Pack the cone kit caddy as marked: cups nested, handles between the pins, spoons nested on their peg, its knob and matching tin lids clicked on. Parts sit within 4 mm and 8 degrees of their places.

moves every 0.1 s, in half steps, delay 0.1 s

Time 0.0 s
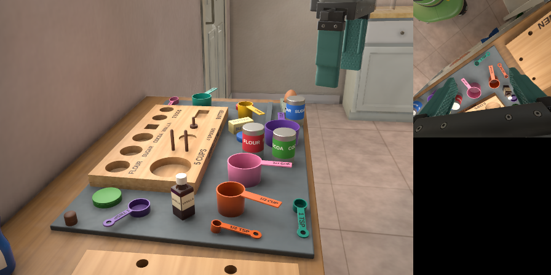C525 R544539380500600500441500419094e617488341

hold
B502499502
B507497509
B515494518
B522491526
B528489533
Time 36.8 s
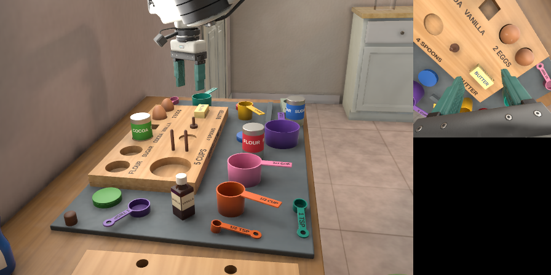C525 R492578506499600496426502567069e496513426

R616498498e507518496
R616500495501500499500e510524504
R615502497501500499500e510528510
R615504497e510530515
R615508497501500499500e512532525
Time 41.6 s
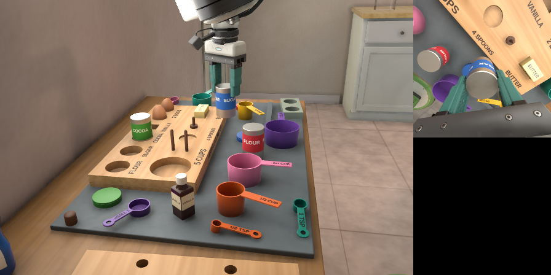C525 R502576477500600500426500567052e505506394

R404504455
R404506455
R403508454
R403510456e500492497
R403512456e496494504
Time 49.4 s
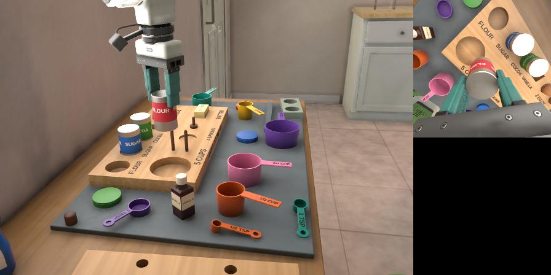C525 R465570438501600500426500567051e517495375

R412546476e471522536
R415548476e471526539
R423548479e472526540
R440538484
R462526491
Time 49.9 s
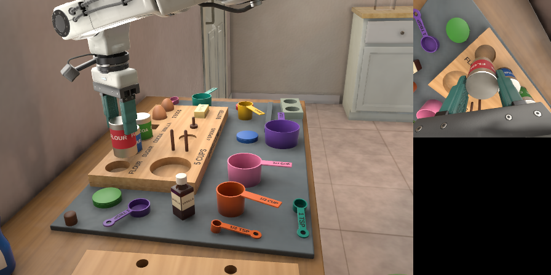C525 R445582433501600500426500567051e510501385

R481514493
hold
hold
hold
R501510501
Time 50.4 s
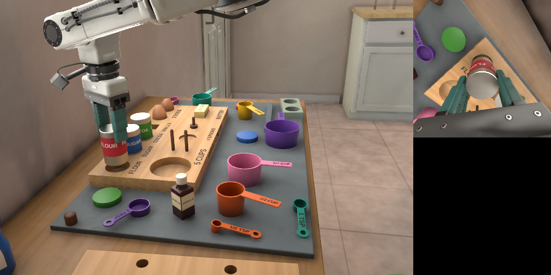C525 R444583432500600500426500567051e509502386

R501520501
R501526501
R500522500
R500524500
R500524500500500500508
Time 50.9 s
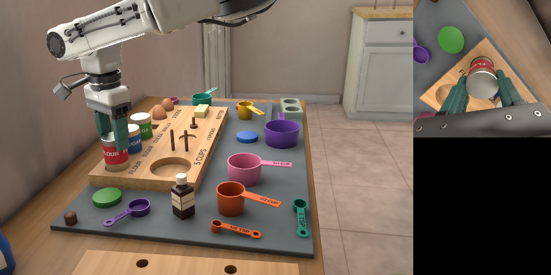C525 R444590433500600500426500567051e509506388

R500516500
hold
hold
hold
hold
R500476500
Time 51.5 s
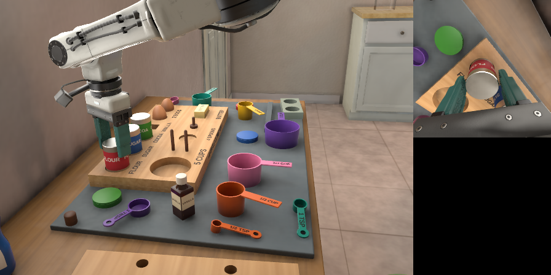C525 R444591433500600500426500567059e509507388

R501450499500500500489e498468487
R506422494e504454476
R517412486500502500500e512448464
R543436461500504500500e534458444
R570470437501506499500
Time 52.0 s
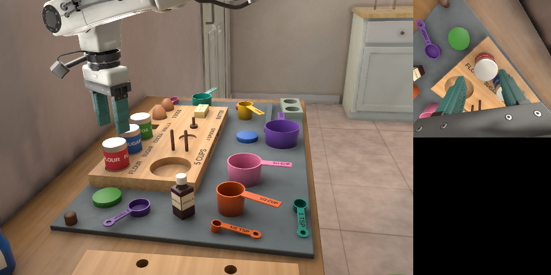C525 R450574427499600500427500568050e512496380

R584492422501506499500
R586502422500506500500
R585510424499508499500e584496436
R582518424500508497500e585496443
R579528427501506499500e585502452
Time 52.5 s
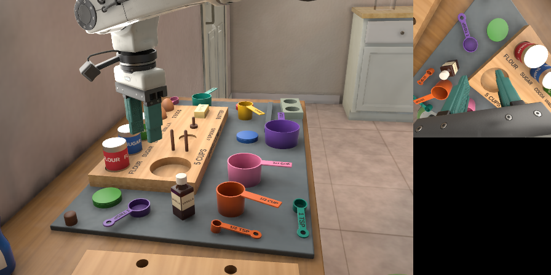C525 R470575408500600500431500573048e535495361

R574534432500506500500
R559532448
R539524465
R520512483501502499500
hold
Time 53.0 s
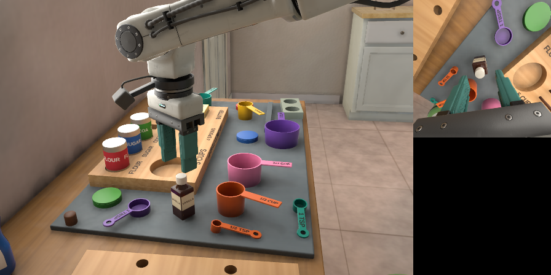C525 R483582396500600501434500575048e550497354

hold
hold
R499518501
R499536501497500500500
R500550500
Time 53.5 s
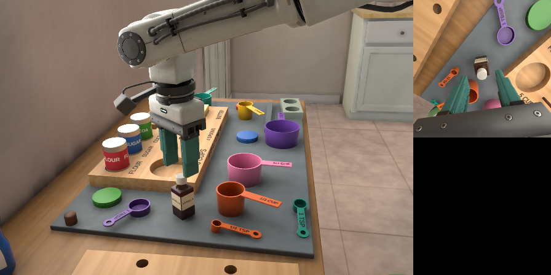C525 R483587396500600500434500575048e549500355

R500554500
R501552499
R500540500
R500524500
hold
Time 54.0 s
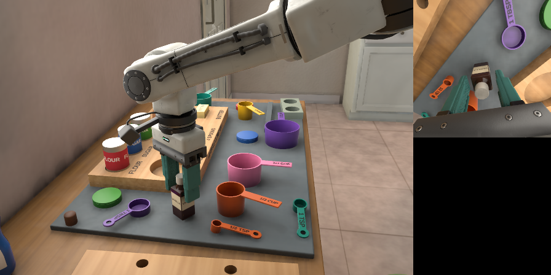C525 R483598396500600499434501575048e548507357

R500500500
R500498500500500500481
hold
hold
hold
hold
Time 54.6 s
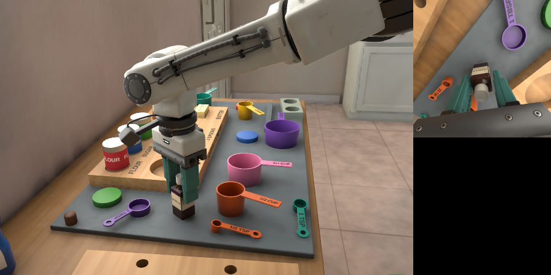C525 R483598396500600499434501575032e548507357

hold
R500496500
R497480509500498500500
R493462521500496500500e487478499
R488446547500492500500e472472503
R480438570500486500500e456472511
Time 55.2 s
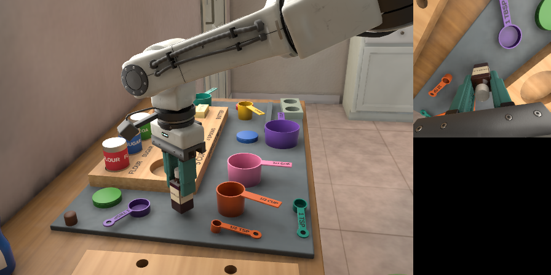C525 R482591401500600499432500573031e545503357

R475440587500482500500
R472448592500482500500
R471454597500482500500
R469456598500480500500
R471458600500480500500e429490548
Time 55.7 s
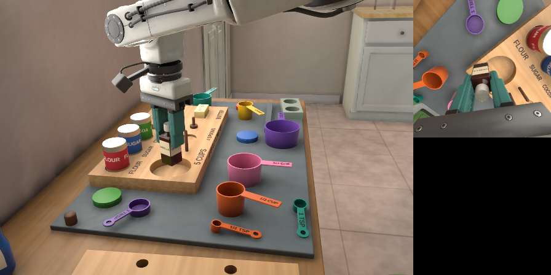C525 R474577425500600499420501560031e529500366

R472460598500480500500e430488552
R471464600501480501500e432492559
R469470601501480501500e433498566
R469482604500480500500e433502575
R469494604500480500500e436506583
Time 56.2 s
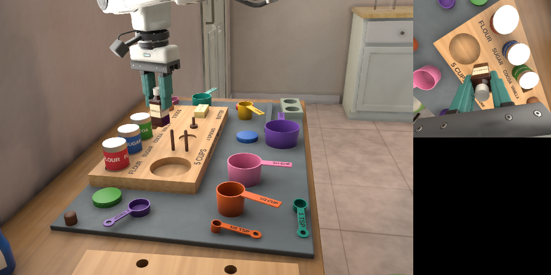C525 R466569452500600499410500544031e510498383

R468502605500480500500e443510584
R469508604500480500500e448514591
R469516604501480501500e455514593
R472526598501480501500e463518593
R476552580501484501500e476532582
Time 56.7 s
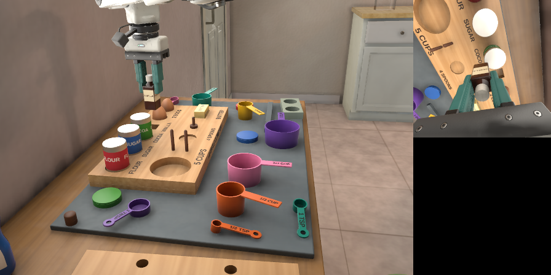C525 R459572477500600500404500528031e497502408

R483572558500488500500e488538567
R489566537500492500500
R493546521
R497524509501498501500
R499508501
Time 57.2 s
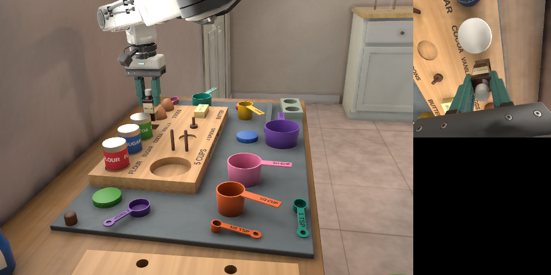C525 R456587489501600500402501520031e496510420

hold
hold
hold
R500510500
R500520500499500501500
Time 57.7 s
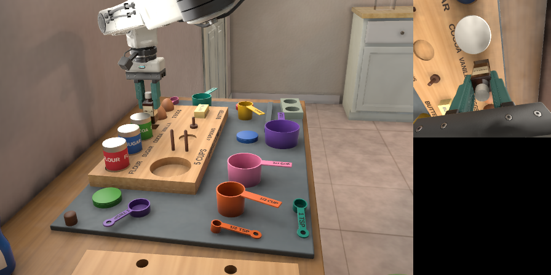C525 R455588489500600500402500520031e496510420

R500524500
R500522500
R500524500
R501526501500500500508
R500516500
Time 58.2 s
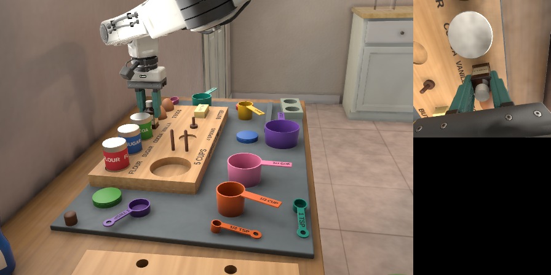C525 R455595489500600500402500520031e497514421

hold
hold
hold
hold
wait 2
R500476500
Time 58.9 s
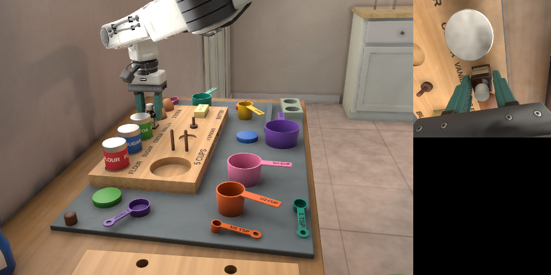C525 R455595489500600499402500520039e497514422

R503450500500500500495e491472489
R508424500e490458479
R523416500e492458473
R559440499500498500500e502474463
R596476498e512496459
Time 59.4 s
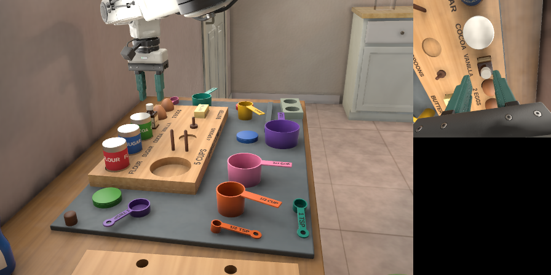C525 R461578489499600500402499519035e495506415

R615498499e516510460
R616504498500498497500e515514470
R617508499e515518476
R617510499e515522481
R617514499500498500500e514524488
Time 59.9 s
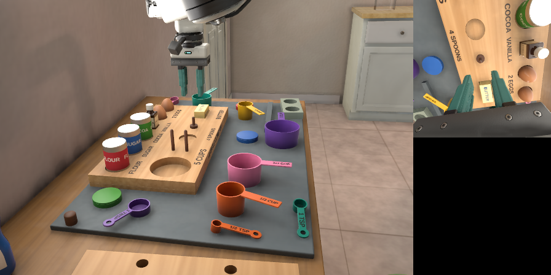C525 R492579489500600500402500518034e499510407

R613514498e511524494
R615518499
R613520498499498499500
R613524498
R612526500501498499500
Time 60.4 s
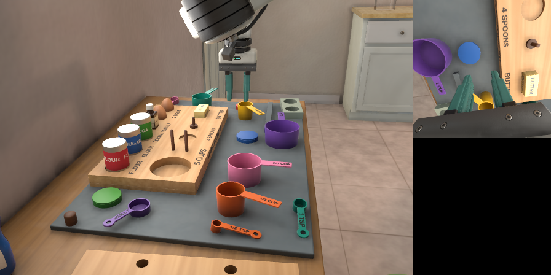C525 R525585488499600500401499516034e503518408

R609530500
R602532498
R579526499499498499500
R554518499
R527510501
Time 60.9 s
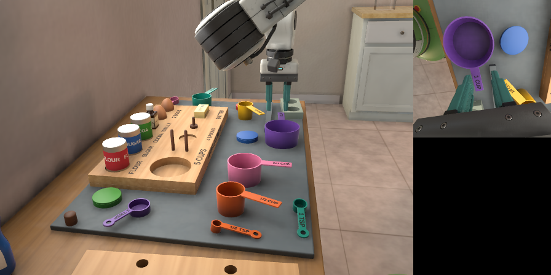C525 R546592487500600500401500515034e507530414

hold
R500500500
hold
hold
R500510500
R499522499
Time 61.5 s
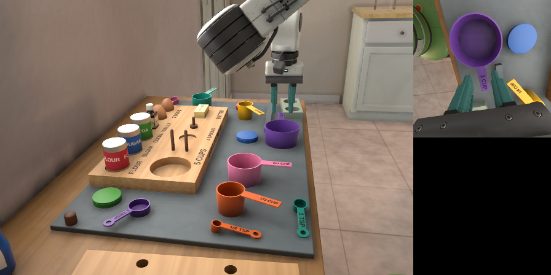C525 R546593488500600500401500515034e508531414

R499526499
R500522500
R500514500
hold
hold
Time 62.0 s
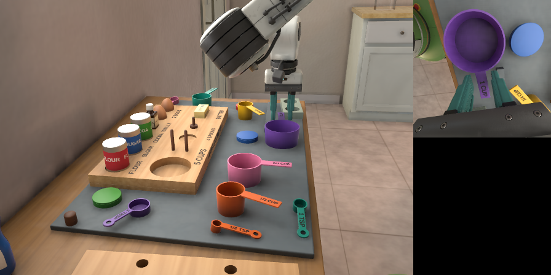C525 R546598487500600500401500515034e509532413

R500498500500500500480
hold
hold
hold
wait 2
R500496500
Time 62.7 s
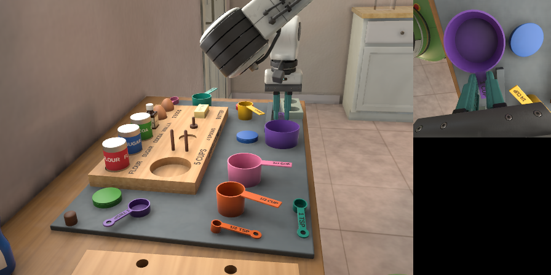C525 R546598487500600500401500515018e509532413

R493480496
R481462488
R456448471500502500500e484448462
R433444457e483428439
R419446449500502500500
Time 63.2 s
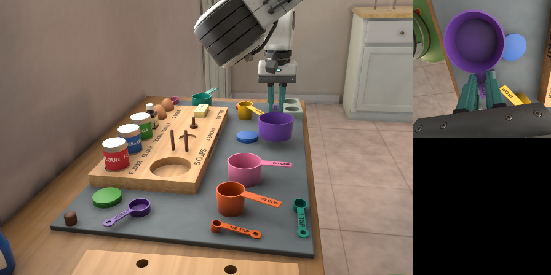C525 R537588482500600500401500516018e506522405

R413452446
R411456445499502501500
R411458445
R411460445500502500500
R409462442500502500500
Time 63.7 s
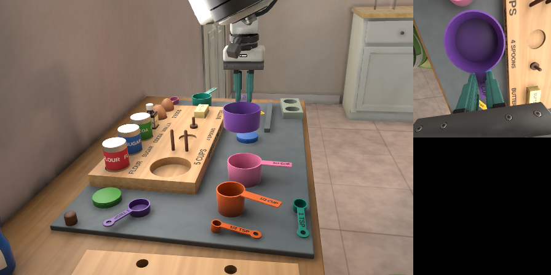C525 R513576467500600500402500517018e509503386

R409466442
R409472442500502500500
R407490441
R409512442499502501500
R419542449499502501500e510510493
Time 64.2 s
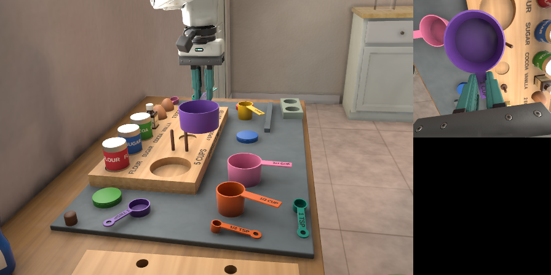C525 R489572452500600500402500519018e516495376

R431560459e506522500
R451558470e503522503
R471542481e501520504
R486522492
hold
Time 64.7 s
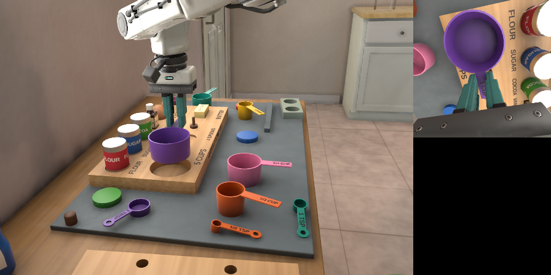C525 R477584445500600500402500520018e516500377

R501500501500502500500
hold
hold
R500512500
R501524499
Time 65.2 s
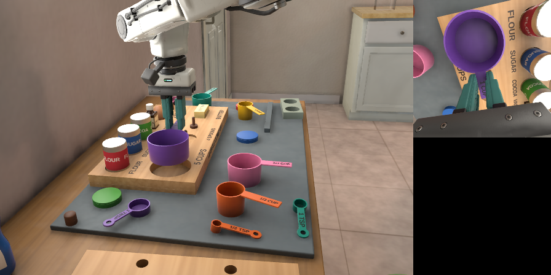C525 R477586445500600500402500520018e516501377

R503532500
R500532500
R500534500
R500534500500500500510
R500522500501500501508
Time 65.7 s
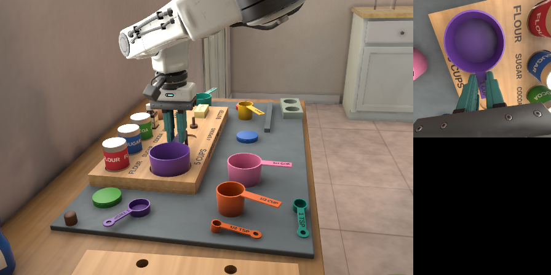C525 R477595445501600500402500520018e517507378

hold
hold
hold
hold
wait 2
R500478500
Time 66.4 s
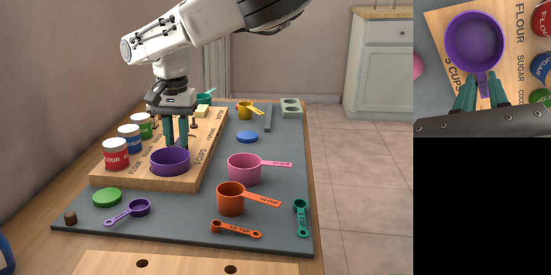C525 R477595445500600501402500520026e517507378

R501454501e496466490
R504428499500502500500
R508418497499506499509
R522442491499518499500
R537476485500532500500
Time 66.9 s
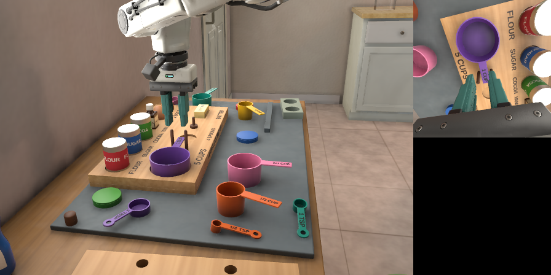C525 R480579444500600500404500529027e518497375

R542494482500538500500
R542498482500538500500
R542502482500538500500
R544504481500538500500
R545504482500538500500e534508477
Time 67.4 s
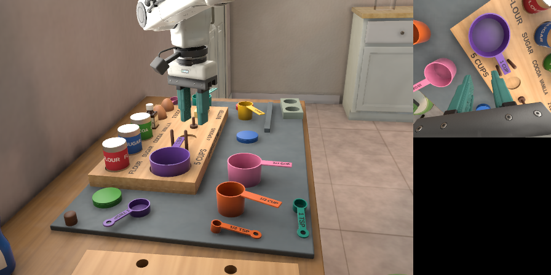C525 R491579439500600500419500558035e524494368

R542504482500538500500e536514477
R542504482500538500500e529502481
R542506482499536499500e525492480
R545508482499536499500e531502480
R545508482501538499500e541516481
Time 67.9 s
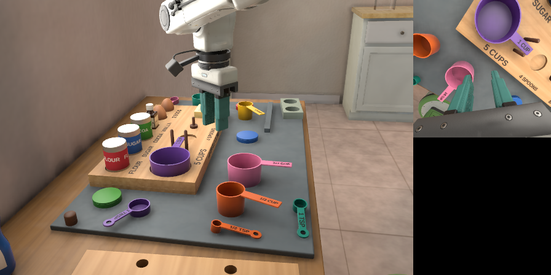C525 R503581434500600500446500584035e533495362

R544510484501538499500e539512480
R542510482500538500500e529496484
R542512482500538500500e525488485
R544514481500538500500e535502484
R542516482500536500500e544516484
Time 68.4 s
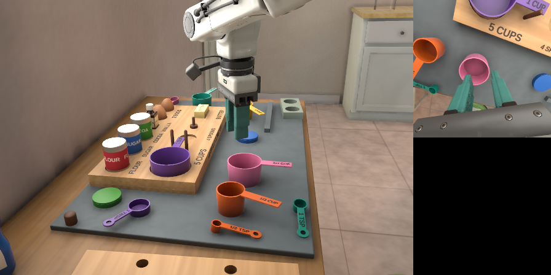C525 R515584429500600500479500598035e542496357

R542516482500536500500e539508485
R542518482500538500500e527490487
R542520482500538500500e518484490
R542522482500536500500e517486491
R541522484500534500500e515488493
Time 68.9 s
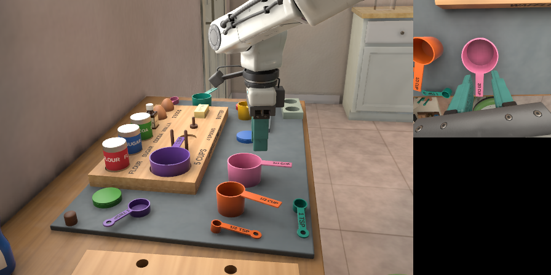C525 R526590424500600500513500599035e550495354

R532518487500526500500e513492496
R521512493500518500500
R510506496500510500500
hold
R500500500
